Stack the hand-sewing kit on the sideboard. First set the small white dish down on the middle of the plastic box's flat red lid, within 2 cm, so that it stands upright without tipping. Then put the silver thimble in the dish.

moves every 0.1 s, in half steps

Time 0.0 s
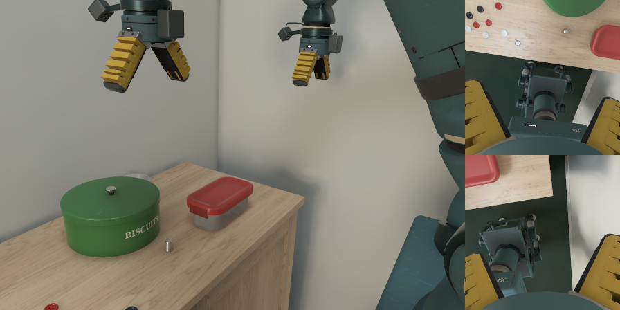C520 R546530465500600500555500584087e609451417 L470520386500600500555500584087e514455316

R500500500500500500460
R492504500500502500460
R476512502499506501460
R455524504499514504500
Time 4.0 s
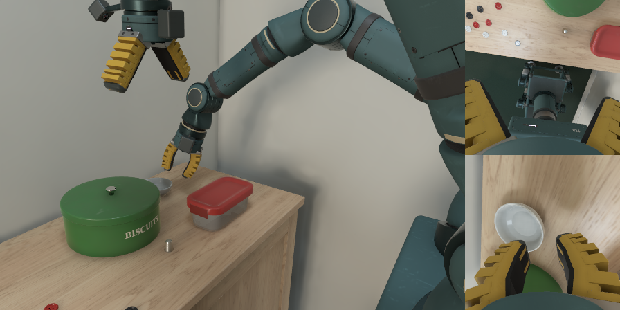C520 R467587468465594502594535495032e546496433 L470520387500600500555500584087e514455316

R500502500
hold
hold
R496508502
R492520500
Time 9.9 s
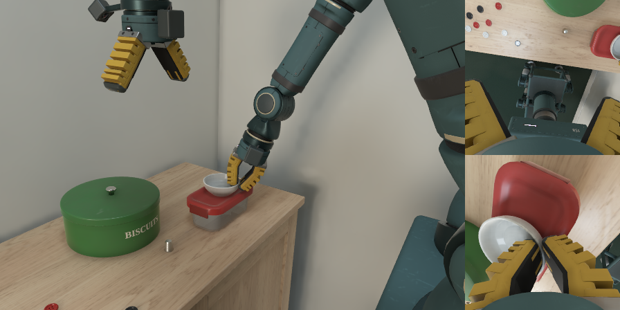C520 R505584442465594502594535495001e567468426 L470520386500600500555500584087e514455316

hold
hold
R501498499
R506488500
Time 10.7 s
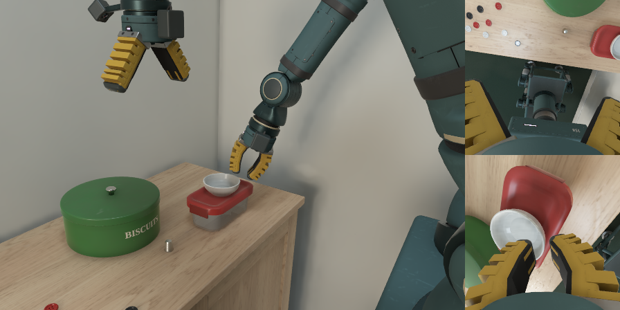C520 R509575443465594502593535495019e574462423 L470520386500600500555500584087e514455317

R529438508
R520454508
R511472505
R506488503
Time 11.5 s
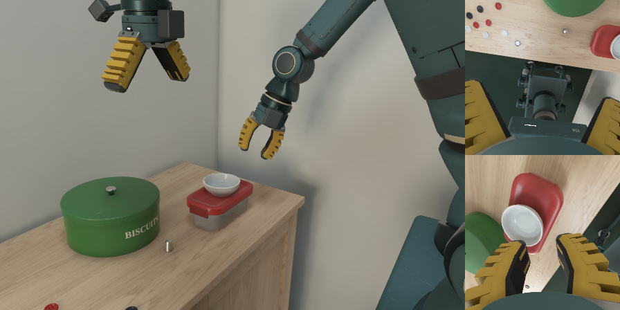C520 R514564444465594502594535495032e584456420 L470520386500600500555500584087e514455317

R519484512504482493540 L505532510502498504460
R525480515504474490540 L509556517503498506500
R527480515504470490523 L511578524506498508461
R527480515504466490500 L512596528506496511500
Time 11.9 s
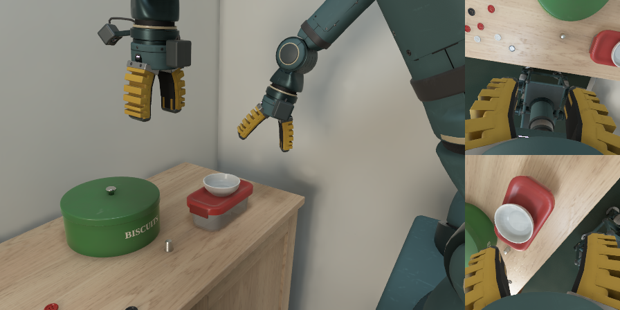C520 R518560447470595500595530510072e589455420 L471530389497600502554500584049e513457319

R525482515504466490500 L514598529507496513500
R525484515505468489500 L514600529509496514500
R526484513505468489500 L514598529510496515500
R526484513505468489500 L514602529509496514500
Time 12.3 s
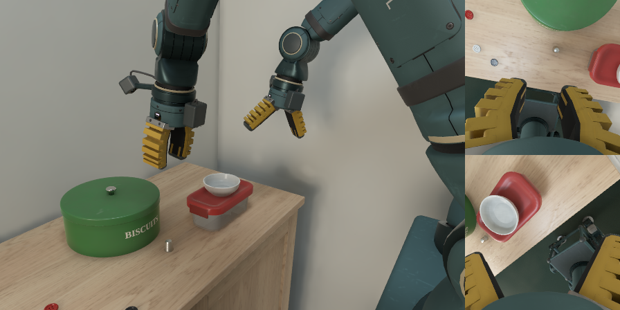C520 R525556450479598496590521538087e593455421 L474554396485599508551500586036e512460329

R525486515505468489500 L514598529509496514500
R525488515505468489500 L509602528509496514500
R527488515505468489500 L505602527507496513500
R527488515504468490500 L498594523506498508500
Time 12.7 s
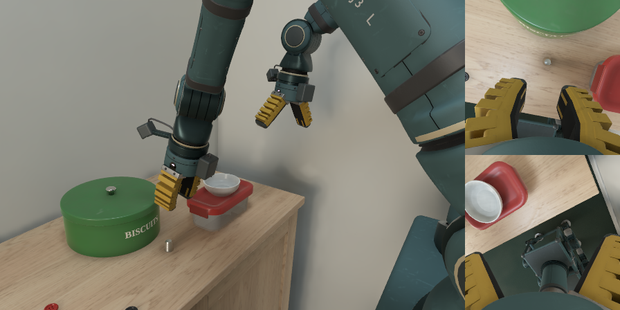C520 R530553453488599496580512559087e595454421 L476576403476596513548500588036e513467345

R527486515504466490500 L492586517504498507500
R529486516507468490500 L489562512
R530488517507468490500 L493538507
R529490516504474490500 L494516503
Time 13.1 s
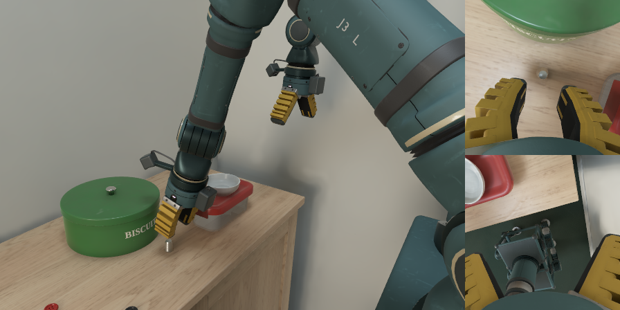C520 R537550457496600499563504578087e598454421 L474590406473595514547500588036e513475356

R526492513503478491500 L497506500
R514496508501488496500
hold
R500500500
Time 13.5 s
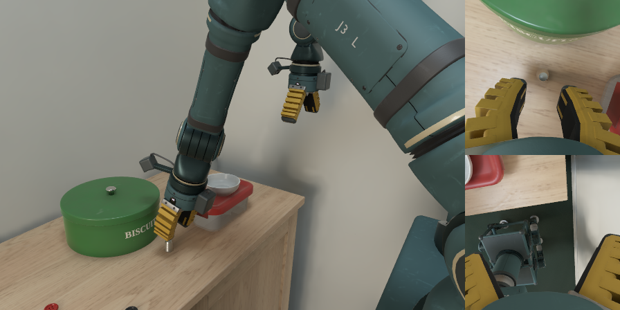C520 R540549459500600500555500584087e599453421 L474591406473595515547500588036e513476356

hold
L500502500
L497514503
L493528504
L489540506
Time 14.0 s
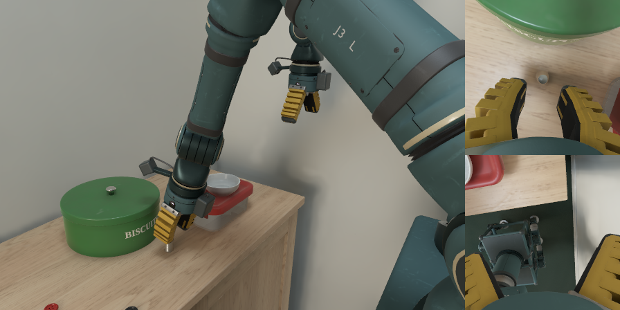C520 R540549459500600500555500584087e599453421 L473594406473595514547500588036e512478358

L487544507
L489538506
L493528504
hold
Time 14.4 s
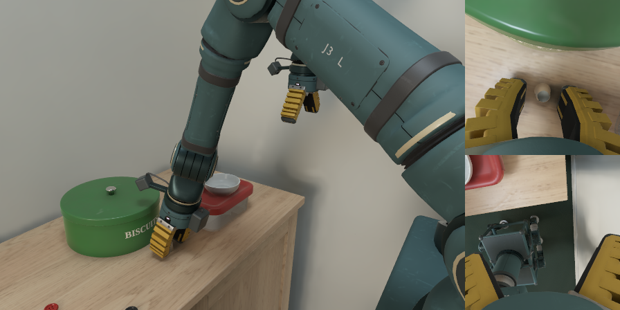C520 R540549459500600500555500584087e599453421 L471602407473595514547500588036e510485363

L499502501
hold
L500500500500500500464
hold
hold
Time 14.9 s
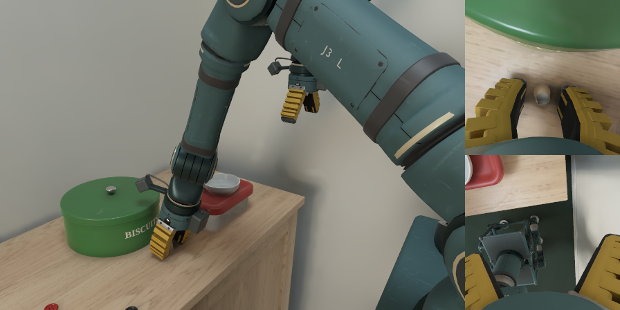C520 R540549459500600500555500584087e599453421 L471603407473595514547500588036e510485363

hold
hold
hold
hold
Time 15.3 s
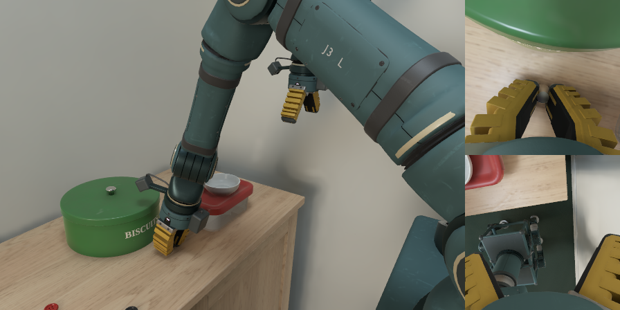C520 R540549459500600500555500584087e599453421 L471602407473595515547500588009e511485363

hold
L502488504
L507468510500502500500
L512440517500504500500
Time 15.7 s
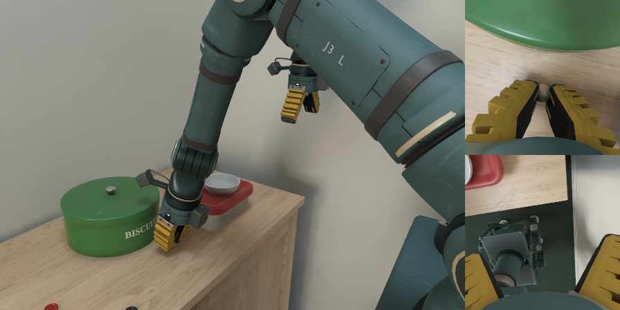C520 R540549459500600500555500584087e599453421 L472599408473595515547500588008e511483361

L518418525500508500500
L522408532500512500500e500456453
L528408543500516500500
L537422557499516499500
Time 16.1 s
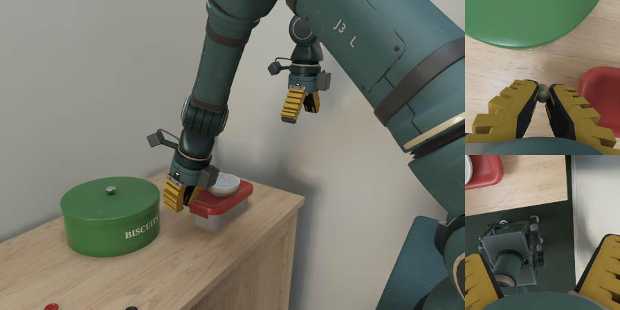C520 R540549459500600500555500584087e599454421 L477580416474595517555500584008e512473353

L549442571499518499500
L555466582500518500500
L559488589501516501500
L556510583500512500500
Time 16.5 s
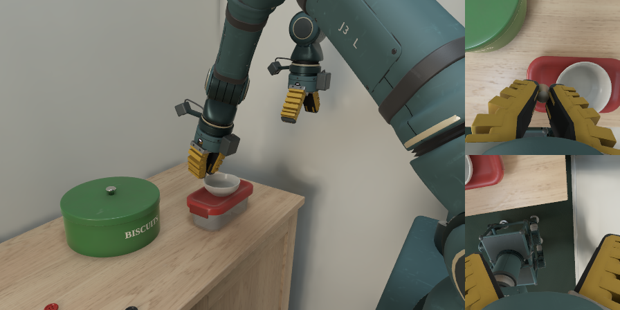C520 R540549459500600500555500584087e599454421 L488571433477595520565500576008e516474357

L549524571500510500500
L530530542
L513530518
L502520504
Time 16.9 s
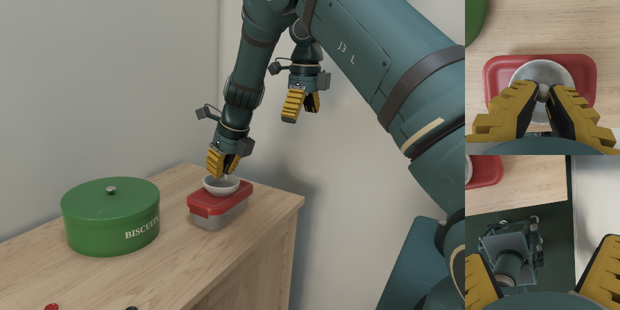C520 R540549459500600500555500584087e599454421 L495577443477595521568500573008e519481366

hold
hold
hold
L500502500
L500506500
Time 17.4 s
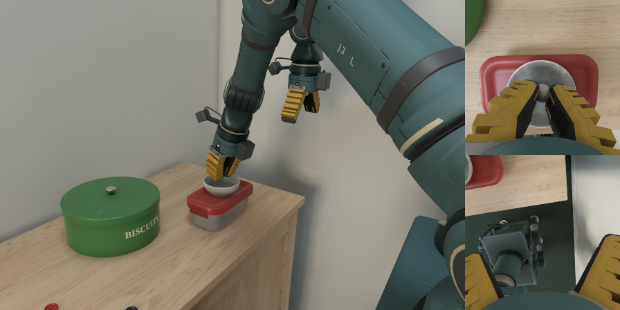C520 R540549459500600500555500584087e599454421 L495578443477595521568500573008e519481366

L500510500
L500512500
L500510500
L500510500
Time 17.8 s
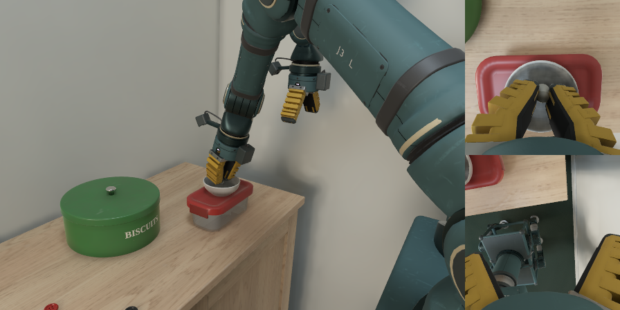C520 R540549459500600500555500584087e599454421 L495581443477595521568500573008e519483367

L500510500
L500510500
L500510500
L500512500
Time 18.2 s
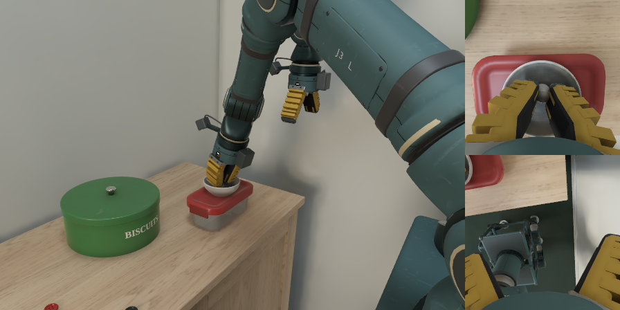C520 R540549459500600500555500584087e599454421 L495583443477595521568500573008e519484368

L500512500
L500510500
L500506500
L500500500
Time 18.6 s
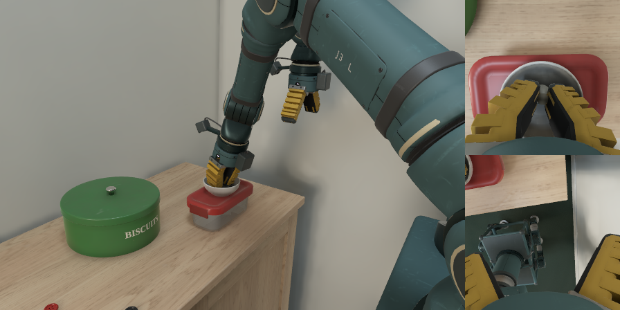C520 R540549459500600500555500584087e599454421 L495584443477595521568500573007e519484369

hold
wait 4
L500500500500500500510
L501500499500500500506
hold
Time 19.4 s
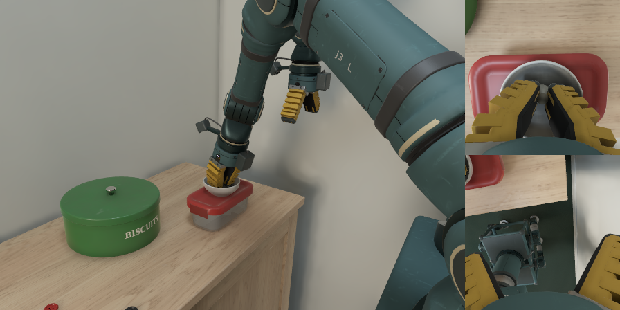C520 R540549459500600500555500584087e599454421 L495584443477595521568500573007e519484369

hold
hold
hold
L500500500
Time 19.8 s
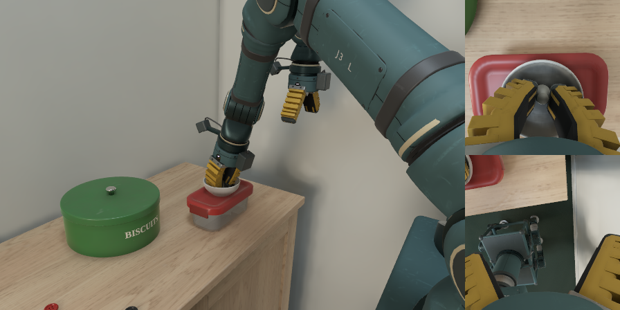C520 R540549459500600500555500584087e599454421 L495584443477595521568500573014e519484369

L501488499
L505474494500500500540
L511454488500500500540
L516436483500500500540
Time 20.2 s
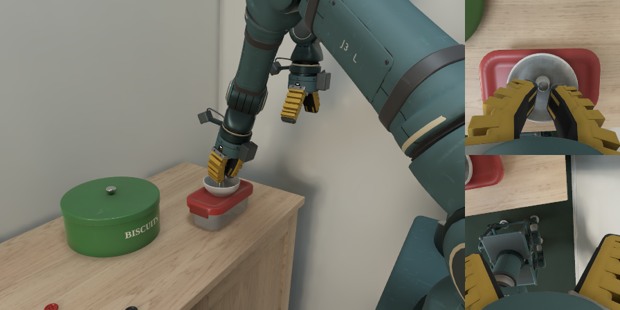C520 R540549459500600500555500584087e599454421 L497577441477595521568500573014e520480366

L516422474500500500540
L516414463500500500540
L514418459500500500540
L513430460500500500533
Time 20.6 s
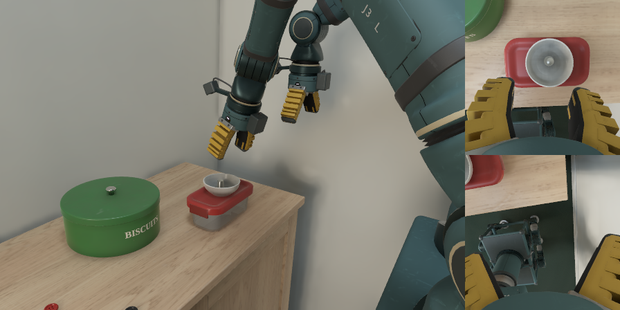C520 R540549459500600500555500584087e599454421 L500559434477595522568500573056e523468355

L509448467
L505466477
L501486490
hold
